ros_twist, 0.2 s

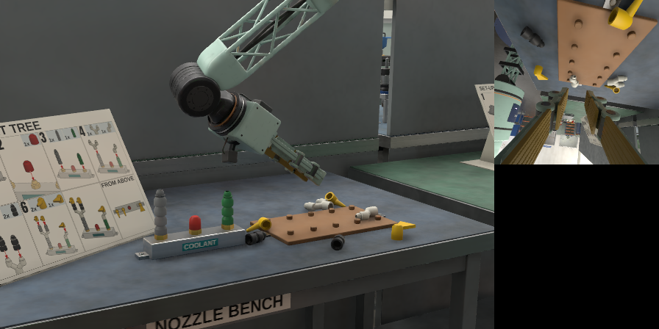R 485 650 939, 4 -82 -57, 100 6 -1, 35. Base. Camera -731 1467 1263, 86 -47 -21, -48 -88 1

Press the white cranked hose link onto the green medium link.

twist: {linear: {x: 0.013, y: -0.201, z: -0.142}, angular: {x: -0.18, y: -0.04, z: -0.57}}
gripper: {position: 0.035}
cmd_vel: {linear: {x: 0.000, y: 0.000}, angular: {z: 0.00}}
